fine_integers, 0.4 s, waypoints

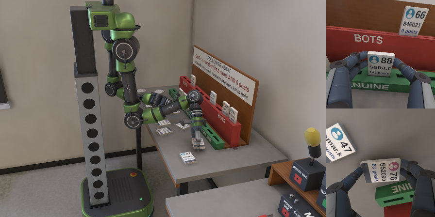R 402 -410 37, 5 -1 -100, 26 97 0, 80, tips 0 -47 145, 12 49 147, -12 49 147. L 507 -90 92, 99 1 -15, 1 -100 0, 53, tips 0 36 145, 12 -35 147, -12 -35 147. Base. Camera -137 -1562 824, 26 86 -43, 96 -29 1
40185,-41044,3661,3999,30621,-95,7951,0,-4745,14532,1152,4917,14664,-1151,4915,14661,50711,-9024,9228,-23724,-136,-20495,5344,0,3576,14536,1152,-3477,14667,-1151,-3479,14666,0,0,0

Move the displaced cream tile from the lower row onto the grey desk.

40149,-41019,3421,4002,30626,-135,6442,0,-3903,14523,1152,4126,14667,-1151,4124,14663,50719,-9037,9172,-23732,-134,-20487,3825,0,2584,14385,1152,-2772,14568,-1151,-2772,14567,3,3,-3
